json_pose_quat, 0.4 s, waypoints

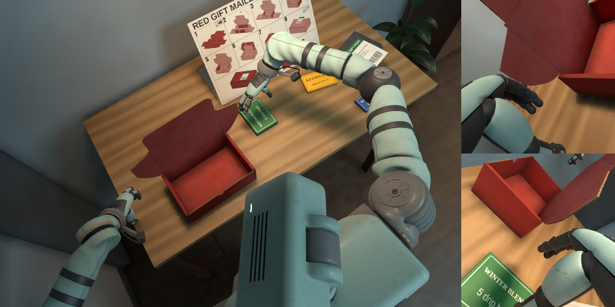R 581 -221 885, 0 0 -100, 1 100 0, 81, tips 13 -11 103, 17 88 104, 4 90 105. L 466 250 928, 7 -3 -100, -86 50 -7, 52, tips 12 -7 104, 17 -71 105, 3 -72 105. Base. Camera 53 77 1811, 41 -13 -90, -53 -84 -12
{"right": {"position": [0.581, -0.221, 0.885], "rotation": [0.002, -0.003, -1.000, 0.000], "gripper": 0.081, "thumb": [0.013, -0.011, 0.103], "index": [0.017, 0.088, 0.104], "middle": [0.004, 0.090, 0.105]}, "left": {"position": [0.466, 0.250, 0.928], "rotation": [0.021, -0.499, 0.866, -0.030], "gripper": 0.052, "thumb": [0.012, -0.007, 0.104], "index": [0.017, -0.071, 0.105], "middle": [0.003, -0.072, 0.105]}, "base": [0.000, 0.000, 0.000]}

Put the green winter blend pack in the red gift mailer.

{"right": {"position": [0.582, -0.218, 0.856], "rotation": [0.001, -0.003, -1.000, 0.001], "index": [0.018, 0.089, 0.104]}, "left": {"position": [0.466, 0.249, 0.929], "gripper": 0.053, "thumb": [0.012, -0.006, 0.104]}}
